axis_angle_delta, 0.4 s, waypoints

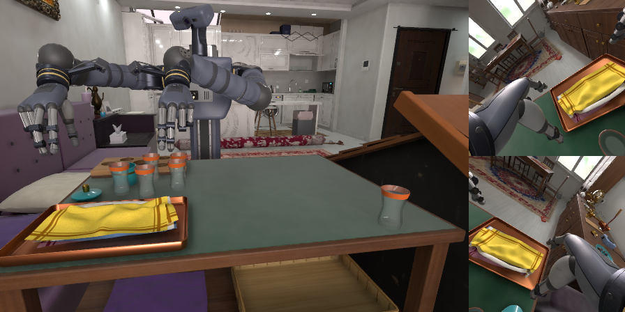R 748 -211 167, 8 13 -99, 98 16 10, 96, tips 15 -13 123, 24 106 124, 6 106 125, -10 40 66, -21 39 60. L 715 3 167, 11 -3 -99, -98 -16 -10, 96, tips 15 13 123, 24 -106 124, 7 -107 125, -10 -40 66, -21 -39 60. Base. Camera 1286 146 286, -97 1 -26, 1 100 0

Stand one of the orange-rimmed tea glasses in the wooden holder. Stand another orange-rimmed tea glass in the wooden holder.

right position: 0.3 1.1 0.0; rotation: -0.04 0.02 1.00 0.9; thumb: 0.0 0.0 0.1; index: 0.0 0.0 0.0; middle: 0.0 -0.1 0.0; ring: 0.0 0.0 0.0; little: 0.0 0.0 0.0
left position: 0.0 0.9 0.0; rotation: -0.42 0.55 0.72 0.7; thumb: 0.0 -0.1 0.0; index: 0.0 0.0 0.0; middle: 0.0 0.1 0.0; ring: 0.0 0.0 0.0; little: 0.0 0.0 0.0
base: 0.0 0.0 -1.4
